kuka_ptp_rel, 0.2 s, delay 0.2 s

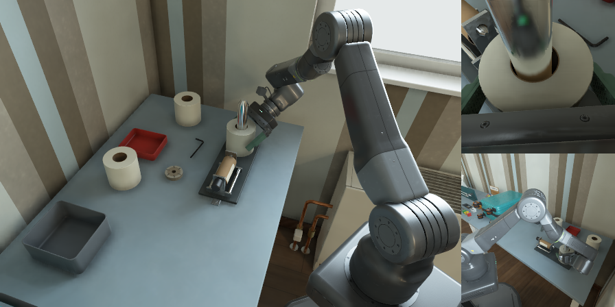R joints 23 63 62 57 82 54, 629 -79 820, 14 84 -53, 98 -17 0, 110. Torso joints 414. Camera 15 536 1530, 54 -51 -67, -66 -75 4

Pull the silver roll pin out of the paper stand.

PTP_REL {A1 1.48, A2 -1.00, A3 -0.83, A4 -0.92, A5 2.04, A6 0.83}
